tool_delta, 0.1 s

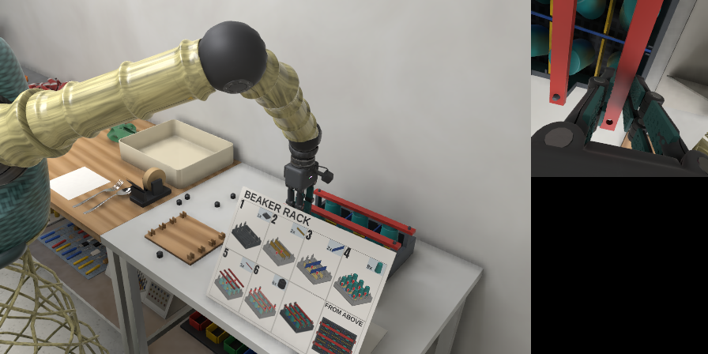R 109 778 1166, 0 100 0, -64 0 -77, 21. Camera 926, 1 50 87, 100 -2 0

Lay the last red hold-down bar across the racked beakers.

R500500506500500500479
